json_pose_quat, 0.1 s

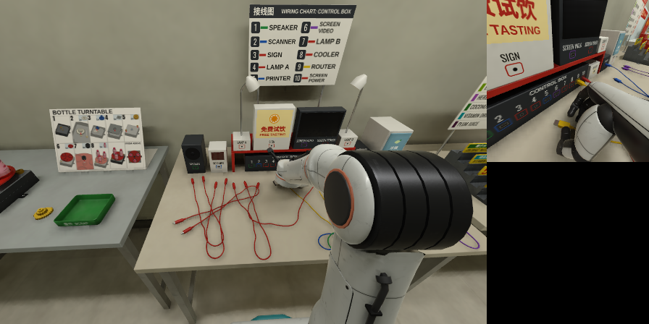R 685 -72 14, 46 24 -86, 46 -89 0, 13, tips 24 42 155, 24 91 157, 8 62 105, -14 57 94, -30 55 84. Base. Head -3 37. Camera 28 152 622, 80 -4 -60, -5 -100 0
{"arm": {"position": [0.685, -0.072, 0.014], "rotation": [0.062, -0.936, -0.230, -0.259], "gripper": 0.013, "thumb": [0.024, 0.042, 0.155], "index": [0.024, 0.091, 0.157], "middle": [0.008, 0.062, 0.105], "ring": [-0.014, 0.057, 0.094], "little": [-0.030, 0.055, 0.084]}, "base": [0.000, 0.000, 0.000], "head": [-0.051, 0.644]}

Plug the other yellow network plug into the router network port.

{"arm": {"position": [0.686, -0.073, 0.009], "rotation": [0.061, -0.936, -0.229, -0.260], "thumb": [0.023, 0.042, 0.155], "index": [0.024, 0.092, 0.156], "ring": [-0.015, 0.057, 0.094]}}
